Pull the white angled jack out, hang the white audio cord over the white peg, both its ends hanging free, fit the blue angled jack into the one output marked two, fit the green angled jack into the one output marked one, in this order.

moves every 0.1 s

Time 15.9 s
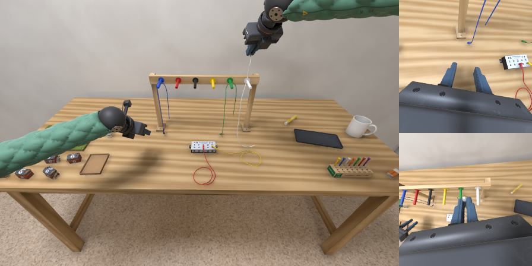C539 R545549433487574566598500519007e642495307 L436629414521574563595500469040e325595302

hold
hold
hold
hold
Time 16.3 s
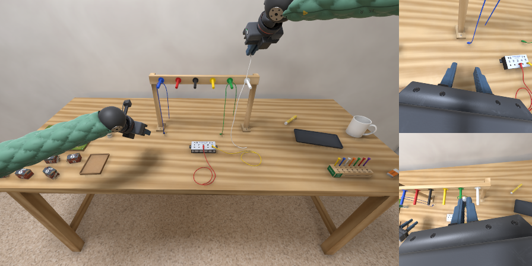C539 R545549433487574566598500519007e642495307 L437629414521574563595500469040e325595302

hold
R501500508503500501500
R502501519506500501500
R503503532510500502500
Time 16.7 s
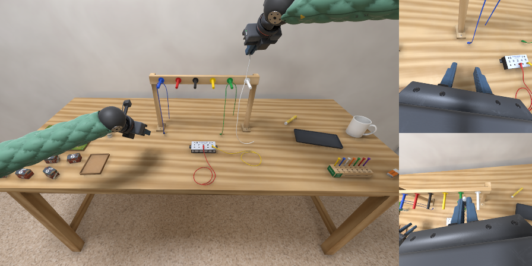C539 R546550437487571569598500519007e642497309 L436629414521574563595500469040e325595302

R502504541514500503500
R503505544516500503500e490523522
R505505542515501505500e491526522
R513507529510505511500e501531515
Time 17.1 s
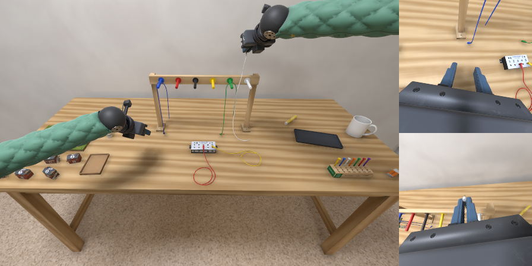C539 R547553457484554582598503518007e640505316 L437629414521574563595500469040e325595302

R523511514505510518500e511536508
R532514502500514523500
R537516495496516527500
R536518493495517529500 L501498499
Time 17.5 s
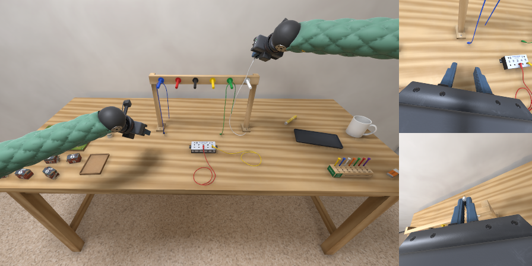C539 R558559458483550585595531500007e649518314 L436629414521574563595500469040e325595301

R533520493495517530500
R526525493494518530500e516538495
R522529493494519532500e513541497
R518533492493520534500e512546497
